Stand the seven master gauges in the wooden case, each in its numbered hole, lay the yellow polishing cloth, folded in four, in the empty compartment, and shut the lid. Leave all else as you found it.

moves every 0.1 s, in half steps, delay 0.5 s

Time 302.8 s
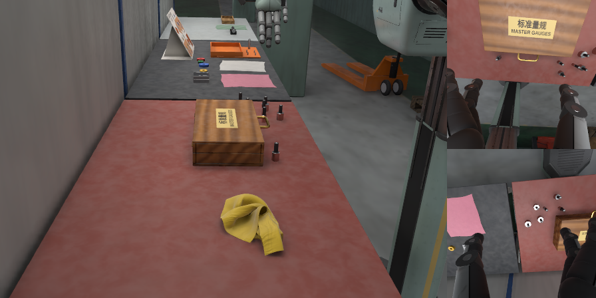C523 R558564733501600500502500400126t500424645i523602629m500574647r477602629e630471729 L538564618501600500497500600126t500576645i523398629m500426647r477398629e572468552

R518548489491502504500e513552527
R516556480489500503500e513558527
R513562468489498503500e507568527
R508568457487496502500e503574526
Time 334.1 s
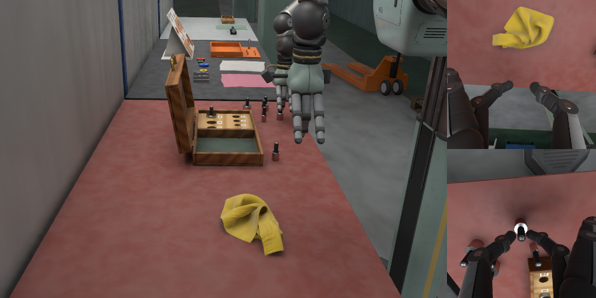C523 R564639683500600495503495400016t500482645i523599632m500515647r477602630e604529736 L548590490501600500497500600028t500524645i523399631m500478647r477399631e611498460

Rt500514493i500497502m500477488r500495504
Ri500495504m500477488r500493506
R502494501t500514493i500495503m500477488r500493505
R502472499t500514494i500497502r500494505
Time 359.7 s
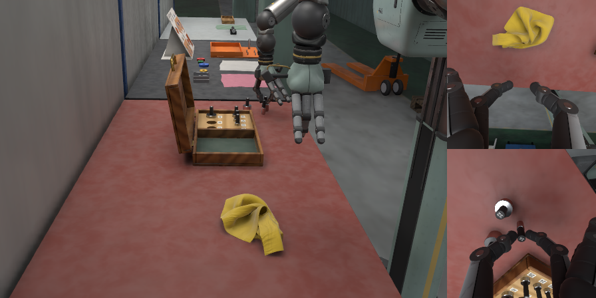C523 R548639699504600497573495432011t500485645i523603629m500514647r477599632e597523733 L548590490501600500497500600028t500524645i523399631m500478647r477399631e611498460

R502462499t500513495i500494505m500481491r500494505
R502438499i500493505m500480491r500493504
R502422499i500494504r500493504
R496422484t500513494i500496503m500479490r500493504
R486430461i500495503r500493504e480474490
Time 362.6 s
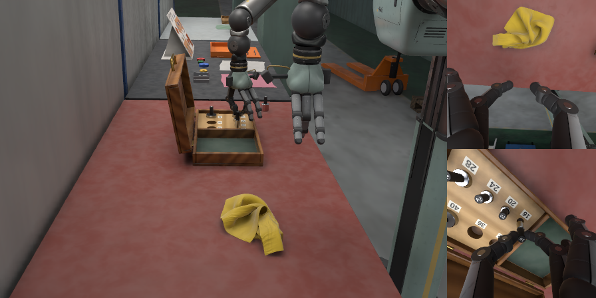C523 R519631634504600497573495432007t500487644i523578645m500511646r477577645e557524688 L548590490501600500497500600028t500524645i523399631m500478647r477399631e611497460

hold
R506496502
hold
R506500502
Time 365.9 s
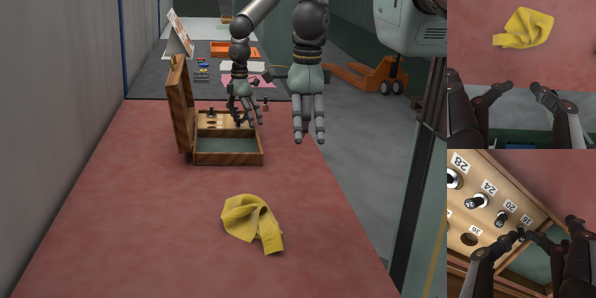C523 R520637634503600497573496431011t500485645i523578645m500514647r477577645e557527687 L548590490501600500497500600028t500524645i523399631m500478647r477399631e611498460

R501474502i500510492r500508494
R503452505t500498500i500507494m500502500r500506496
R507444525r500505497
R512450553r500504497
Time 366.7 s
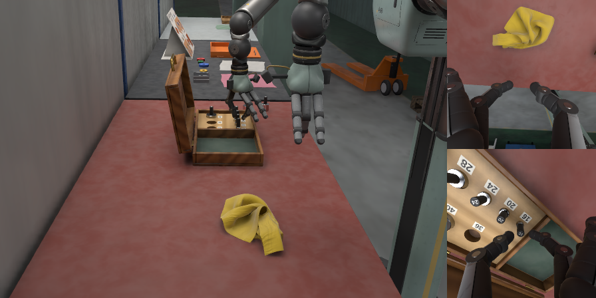C523 R520632634503600497573496432025t500478645i523601631m500520646r477599632e557524689 L548590490501600500497500600028t500524645i523399631m500478647r477399631e611498460

R521500621
R522500623
R522500619
R520504616
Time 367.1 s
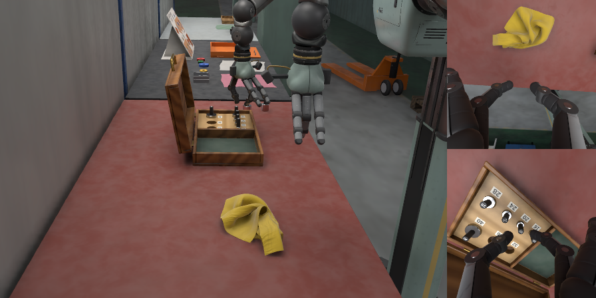C523 R523625651503600497573496431028t500477645i523602629m500522646r477602630e564519703 L548590490501600500497500600028t500524645i523399631m500478647r477399631e611498460

R517514599
R514522581e524504519
R510526559
R507524542
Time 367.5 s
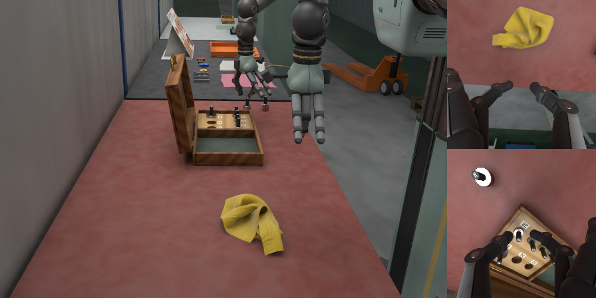C523 R527625678504600497573495432028t500477645i523602629m500522646r477602630e577517719 L548590490500600500497500600028t500524645i523399631m500478647r477399631e611498460

R506516523
hold
hold
hold
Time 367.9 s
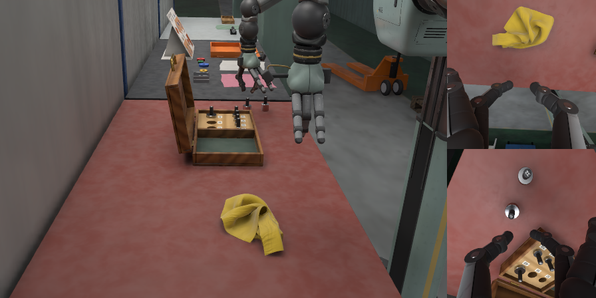C523 R531628700504600497573495432028t500477645i523602629m500522646r477602630e587518727 L548590490500600500497500600028t500524645i523399631m500478647r477399631e611497460

hold
hold
R501498496
hold
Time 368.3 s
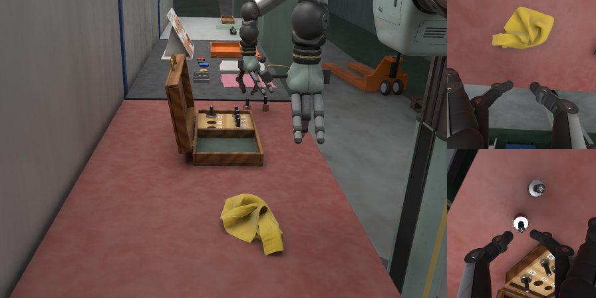C523 R531632705504600497573495431028t500477645i523602629m500522646r477602630e588519728 L548590490501600500497500600028t500524645i523399631m500478647r477399631e611497460

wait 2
R504516499
R504534499t500501500m500499500
R502538501m500498500
R499528502t500505499i500498502m500492498r500499501
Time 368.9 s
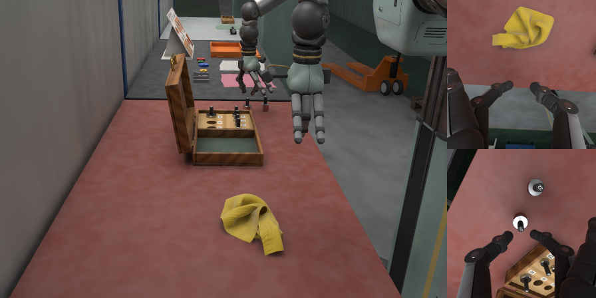C523 R531632705504600497573495431028t500477645i523602629m500522646r477602630e588519728 L548590490501600500497500600028t500524645i523399631m500478647r477399631e611497460

R502516501t500502500i500501500m500498500r500501499
Rt500504500m500496500
Rt500504501m500497501
hold
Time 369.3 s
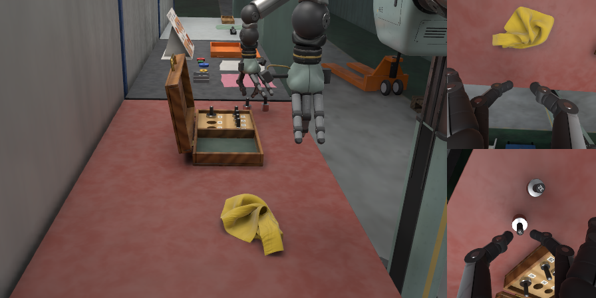C523 R532635705504600497573495432027t500477645i523602629m500522646r477602630e587521727 L548590490500600500497500600028t500524645i523399631m500478647r477399631e611497460

Rt500505500m500496500
Rt500505500m500495500
Rt500503500m500495500
Rt500500499m500498500
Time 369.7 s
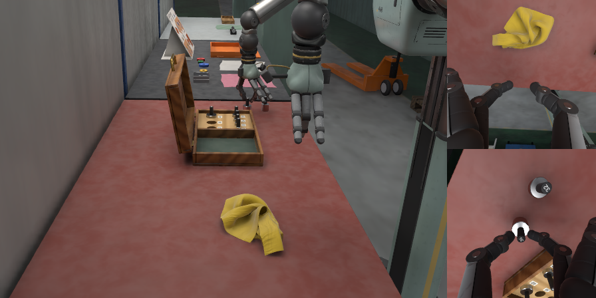C523 R531640705504600497573495432020t500480644i523603629m500518646r477601630e586523726 L548590490501600500497500600028t500524645i523399631m500478647r477399631e611497460

Rt500506497i500501499m500492496r500500499
Rt500512495i500498502m500484492r500497502
Rt500516493i500494505m500479489r500494504
R501492498i500492506m500480490r500494504
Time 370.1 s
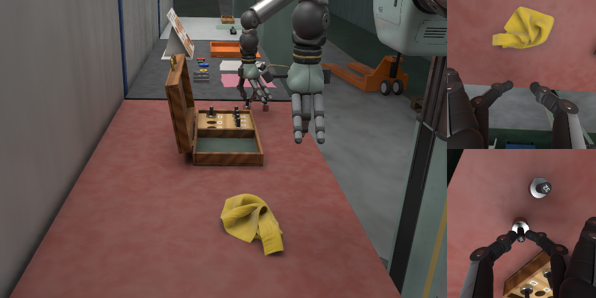C523 R531640705504600497573495431011t500484645i523601631m500513647r477601631e586523726 L548590490501600500497500600028t500524645i523399631m500478647r477399631e611497460

R501470498i500492506r500496503
R502444499i500494505r500499501
R502424499i500493504
R498414493500502500500i500496502r500501500e509462505
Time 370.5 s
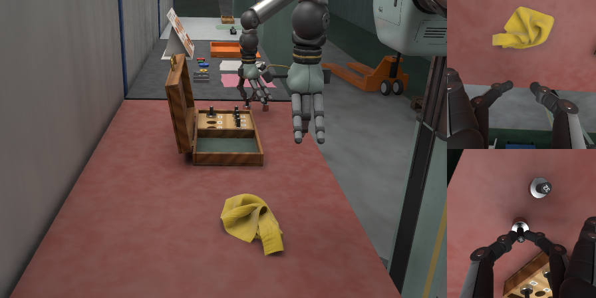C523 R531640705504600497573495431008t500485645i523600632m500511646r477596634e586523726 L548590490501600500497500600028t500524645i523399631m500478647r477399631e611497460

R482422470500508500500
R465440442500516500500
R447466416499522498500t500514494i500505497r500497502
R435488400499526498500
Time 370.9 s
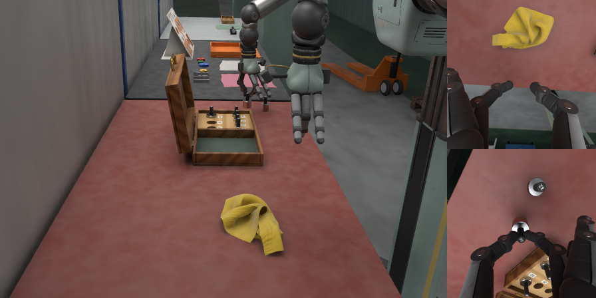C523 R531632705504600497573495431007t500486644i523591638m500511646r477589640e588521728 L548590490501600500497500600028t500524645i523399631m500478647r477399631e611497460

R431498394500530500500
R433498395500530500500
R436496398500528500500
R434496397499528502500r500501499e432508403
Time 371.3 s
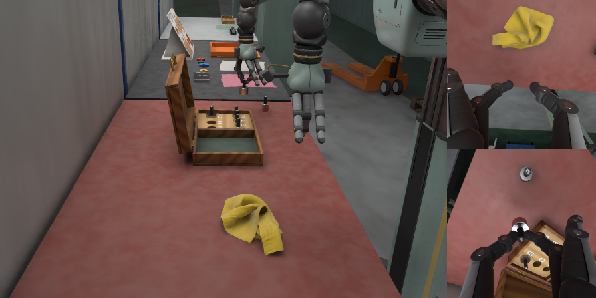C523 R526618696503600497567496426007t500486644i523583644m500511646r477589640e587514727 L548590490500600500497500600028t500524645i523399631m500478647r477399631e611498460

R437500400499528502500 Le493496502
R443506410499526502500r500500499
R460528436500518500500r500498501
R478542469499508502500r500496502
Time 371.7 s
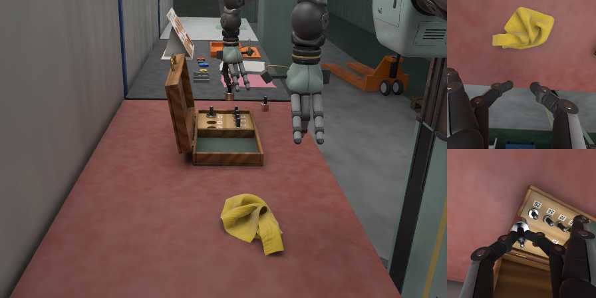C523 R510618674503600496549495413007t500486644i523588641m500511646r477586642e571516711 L548590490501600500497500600028t500524645i523399631m500478647r477399631e611498460

R494552492499504502500r500495503
R501546502
R503526503
hold
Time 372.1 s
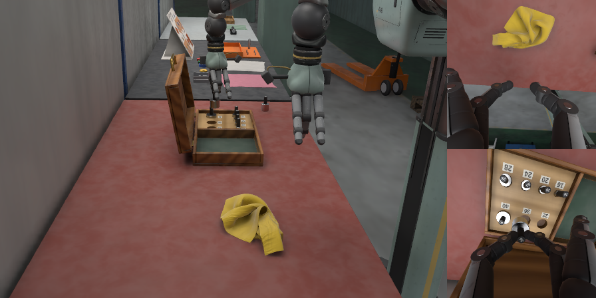C523 R497620653502600496531495405007t500486644i523588640m500511646r477586641e558519691 L548590490501600500497500600028t500524645i523399631m500478647r477399631e611498459

hold
hold
hold
hold
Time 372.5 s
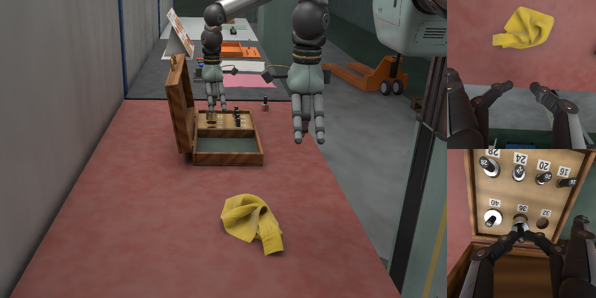C523 R495630650502600495528495404007t500486644i523588640m500511646r477581644e555526683 L548590490501600500497500600028t500524645i523399631m500478647r477399631e611498459

R503496505
R505496506
hold
hold
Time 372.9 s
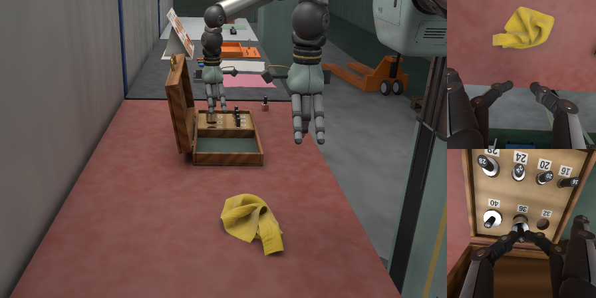C523 R495630650502600495528495404007t500486644i523588640m500511646r477581644e555527683 L548590490501600500497500600028t500524645i523399631m500478647r477399631e611498459

hold
R504500499
R507502496
R507504496
R504504499
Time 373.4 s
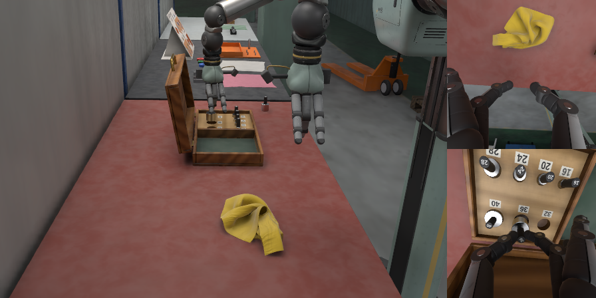C523 R495630651502600495528495404007t500486644i523588640m500511646r477581644e556527684 L548590490501600500497500600028t500524645i523399631m500478647r477399631e611498459

R504504501
R503502503
R501502502
R502502501
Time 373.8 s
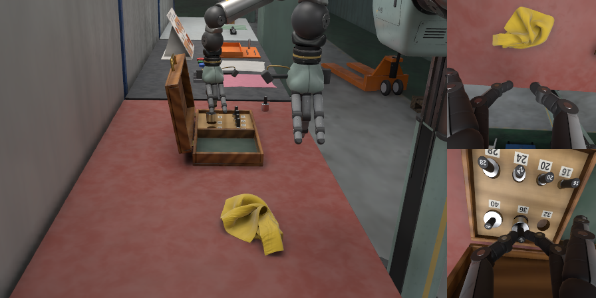C523 R496631650502600495528495404007t500486644i523588640m500511646r477581644e556527683 L548590490501600500497500600028t500524645i523399631m500478647r477399631e611498459

R504500501
hold
hold
R503504503
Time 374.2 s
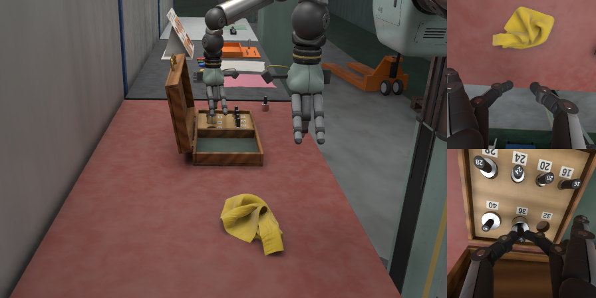C523 R496632650502600495528495404007t500486644i523588640m500511646r477581644e556528683 L548590490501600500497500600028t500524645i523399631m500478647r477399631e611498459

R503512503
R504518501
R502516501t500511496m500484493
R502508501t500504499m500494498
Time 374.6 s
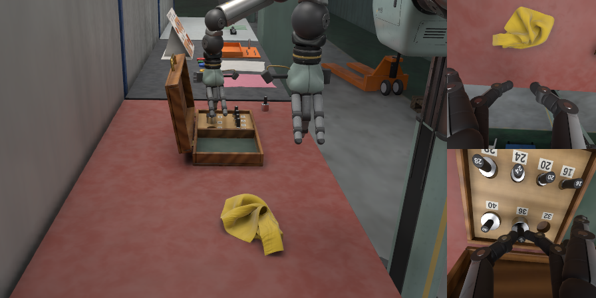C523 R496633650502600495528495404007t500486644i523588640m500511646r477581644e556529683 L548590490501600500497500600028t500524645i523399631m500478647r477399631e611498459

Rt500499500m500501500
R504498501
Rt500499499
Rm500500499
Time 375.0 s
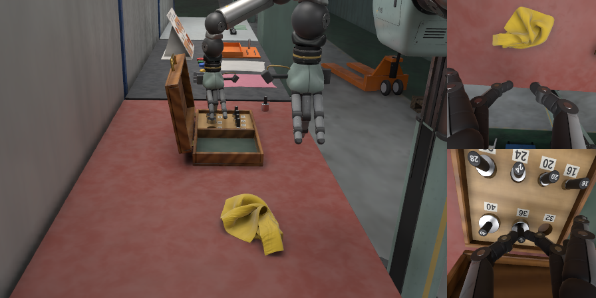C523 R496637650502600495528495404007t500486644i523588640m500511646r477581644e556530682 L548590490501600500497500600028t500524645i523399631m500478647r477399631e611498459

Rt500497500m500503500
Rt500494500i500505497m500507500r500507496
Rt500493500i500506496r500512492
Rt500497500i500511491r500516489
R504494501i500509493r500513491
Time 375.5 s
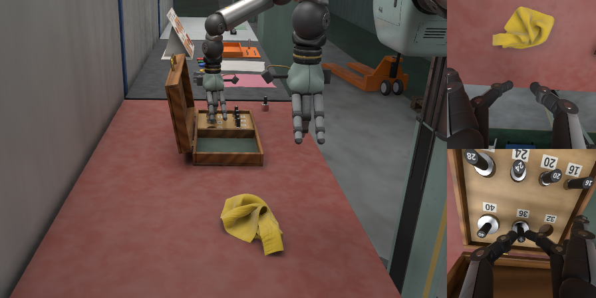C523 R496637650501600495528495404011t500484645i523588640m500513646r477581644e556531682 L548590490500600500497500600028t500524645i523399631m500478647r477399631e611498459

R504470501i500507494r500510493e494476498
R507446506t500498500i500505496m500503500r500506495e497460512
R525442528r500503497e513464548
R551456554i500503497
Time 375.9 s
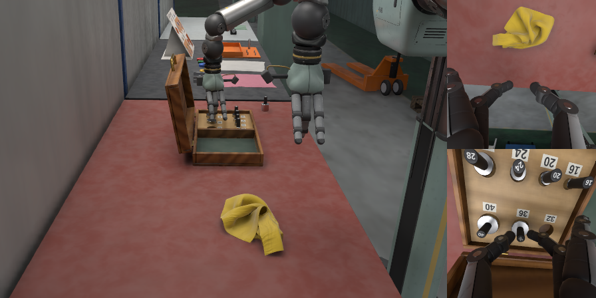C523 R496637650501600495528495404021t500479645i523591639m500518646r477586641e556531682 L548590490501600500497500600028t500524645i523399631m500478647r477399631e611498459

R572472581r500504496
R584490597r500504496
R591498604i500503497
R593500602
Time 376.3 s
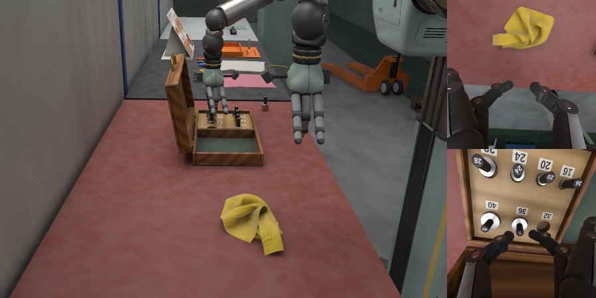C523 R496631650501600495529495404025t500478645i523600632m500520646r477601631e556526684 L548590490501600500497500600028t500524645i523399631m500478647r477399631e611498459

R591500602e581488586
R591500602
R590500599r500504496
R590502599
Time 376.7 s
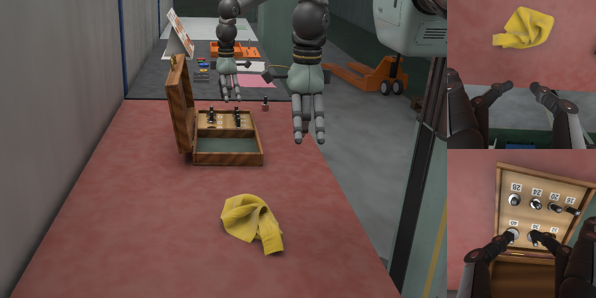C523 R510625666501600495528495404029t500476645i523600632m500522646r477599633e566522705 L548590490501600500497500600028t500524645i523399631m500478647r477399631e611498459

R579512588
R564522573
R549528554r500504496
R535528537
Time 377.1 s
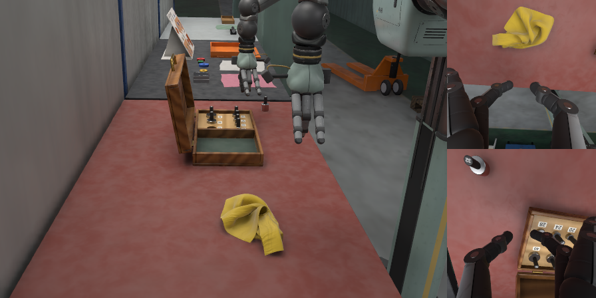C523 R529625688501600495528495404029t500476645i523600632m500522646r477598633e585520726 L548590490501600500497500600028t500524645i523399631m500478647r477399631e611498459

R517516520r500506494
R507504506
hold
Rr500504496
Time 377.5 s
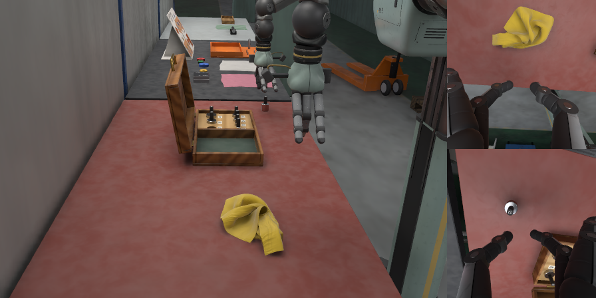C523 R546628707501600495529495404029t500476645i523600632m500522646r477598633e605521737 L548590490500600500497500600028t500524645i523399631m500478647r477399631e611498460

R502498499
hold
R501498496
hold
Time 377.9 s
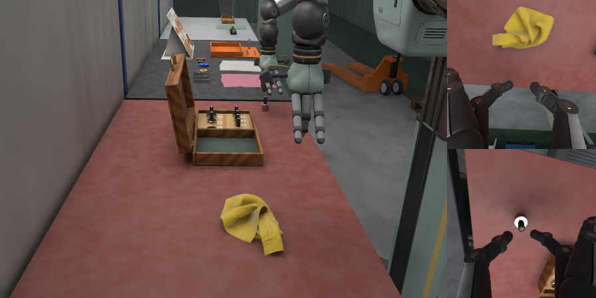C523 R550632712502600495529495404029t500476645i523600632m500522646r477599632e609522738 L548590490501600500497500600028t500524645i523399631m500478647r477399631e611498460

Rr500504496
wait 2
R502516499
R504532499t500501500i500503497m500499500
R504534501t500500501m500500501
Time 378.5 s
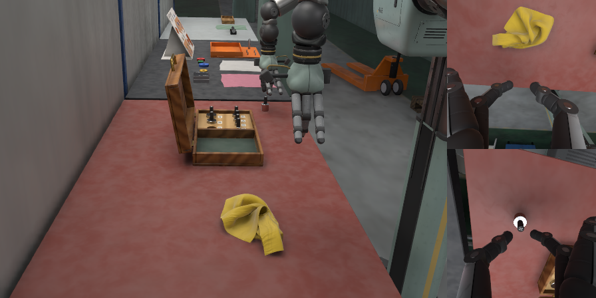C523 R550632711502600495528495404029t500476645i523600632m500522646r477598633e609522738 L548590490501600500497500600028t500524645i523399631m500478647r477399631e611498460

R502528501t500504499i500502498m500495499r500503497
R502516499t500501500i500503497m500499500r500504496
Rt500504500m500497500
Rt500504500m500496500
Rt500504500m500496500
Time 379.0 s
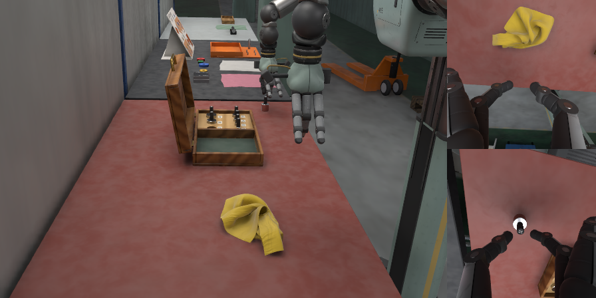C523 R551636711502600495528495404028t500476645i523600632m500522646r477598633e608523738 L548590490500600500497500600028t500524645i523399631m500478647r477399631e611498460

R502498501t500505500m500496500
Rt500504500m500496500
Rt500504500m500496500
Rt500504500m500496500
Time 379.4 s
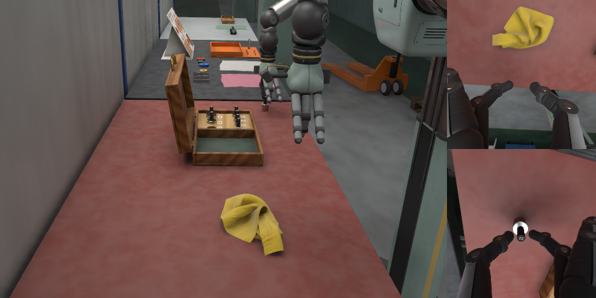C523 R551640711502600495529495404024t500478645i523599632m500520646r477598634e606524737 L548590490501600500497500600028t500524645i523399631m500478647r477399631e611498460

Rt500499500m500496500
Rt500503499i500503497m500495498
Rt500509496i500501499m500487494r500502498
Rt500515494i500497502m500480490r500499501
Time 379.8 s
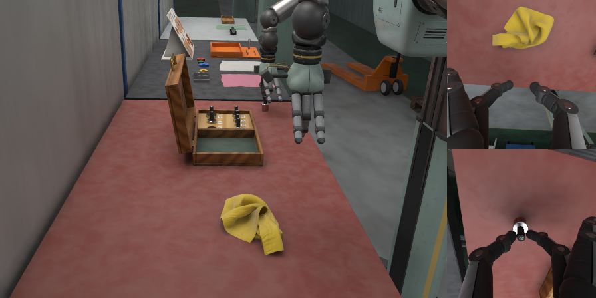C523 R551639711502600495528495404014t500483645i523599632m500515646r477598634e606524737 L548590490501600500497500600028t500524645i523399631m500478647r477399631e611498460

Rt500515494i500495504m500480490r500496503
R502494501i500495504m500480490r500495503
R502472499i500497502r500495503
R502444499i500498501m500479490r500493504
R501422496i500498501r500493504
R498414491i500496502r500493504e513476506
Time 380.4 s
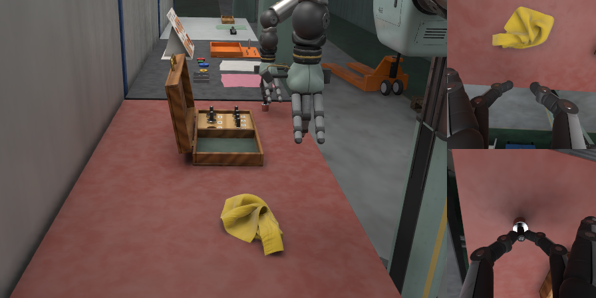C523 R551640711502600495528495404008t500486644i523596635m500512646r477596635e606524737 L548590490501600500497500600028t500524645i523399631m500478647r477399631e611498460

R480424467500496500500i500495503r500493504e481476494
R459442442500494500500i500495503r500494503e445478480 Le495494503
R441470416501492498500i500495503
R430488403501490498500
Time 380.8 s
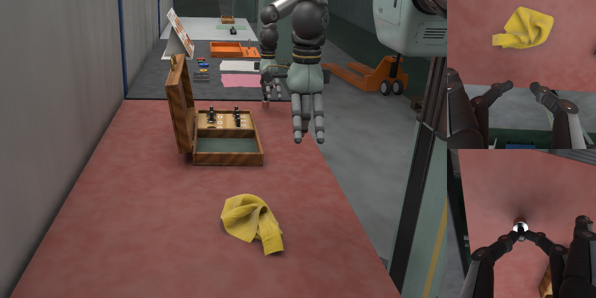C523 R551634711502600495529495404008t500486644i523590639m500512646r477590639e609523738 L548590490501600500497500600028t500524645i523399631m500478647r477399631e611498460

R426498395500488500500i500498501r500498501
R428498398500490500500
R432496399500490500500e403494424
R432496399499490502500e411494418
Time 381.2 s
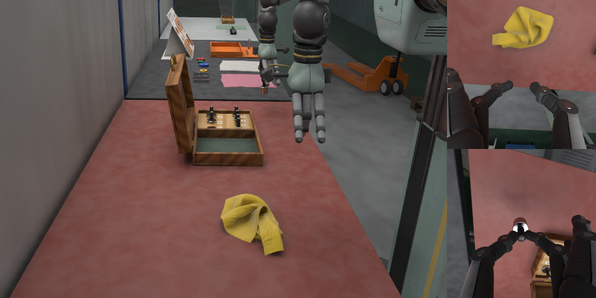C523 R546619705501600495531495405008t500486644i523585642m500512646r477581644e606518738 L548590491500600500497500600028t500524645i523399631m500478647r477399631e611497460

R430496398499490502500e416498409
R428496398499490502500
R426498397499490502500
R429500400500490500500
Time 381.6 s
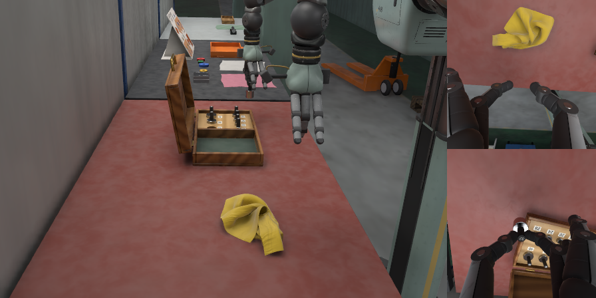C523 R530618683503600496538495408008t500486644i523582644m500512646r477578645e585517725 L547590490501600500497500600028t500524645i523399631m500478647r477399631e611497460

R430498403500490500500
R436504411499490502500
R459526440
R480546469499498502500
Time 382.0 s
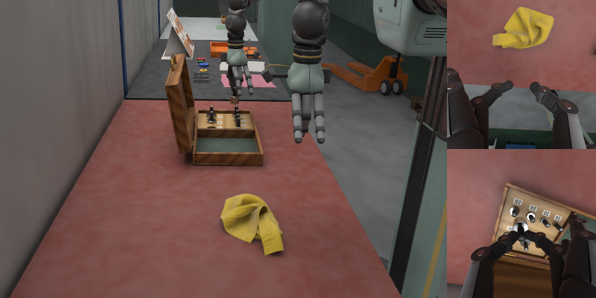C523 R514617661503600496545495411008t500486644i523582644m500512646r477578645e567517706 L548590490500600500497500600028t500524645i523399631m500478647r477399631e611497460

R493554494
R501548504
R503528505
hold
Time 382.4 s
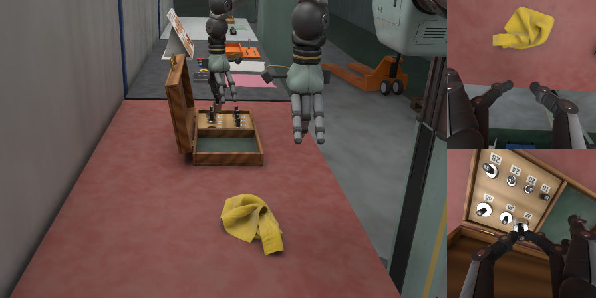C523 R499619640504600496551495414008t500486644i523582644m500512646r477578645e554519681 L548590490501600500497500600028t500524645i523399631m500478647r477399631e611497460

hold
R504496501
hold
hold
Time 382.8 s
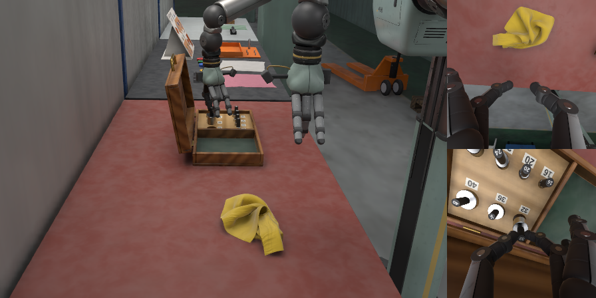C523 R496630635503600496552495415008t500486644i523582644m500512646r477578645e553526672 L548590490501600500497500600028t500524645i523399631m500478647r477399631e611497460

R503498505
R505498506
hold
R503496503
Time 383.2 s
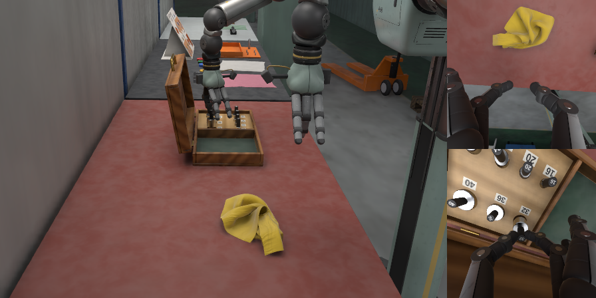C523 R496631635503600496552495415008t500486644i523582644m500512646r477578645e553527672 L548590490501600500497500600028t500524645i523399631m500478647r477399631e611497459

hold
hold
hold
R504498501
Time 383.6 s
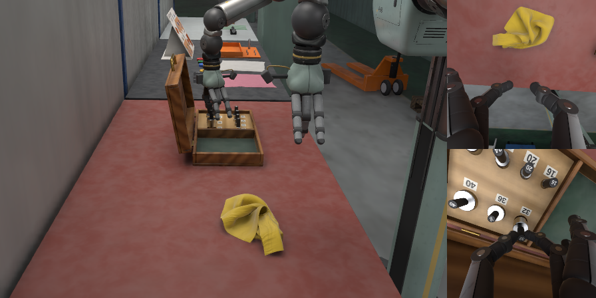C523 R496631636503600496552495415008t500486644i523582644m500512646r477578645e553527673 L548590490501600500497500600028t500524645i523399631m500478647r477399631e611497460

R506500500
R506504502
R503504503
R501502502
R502502501
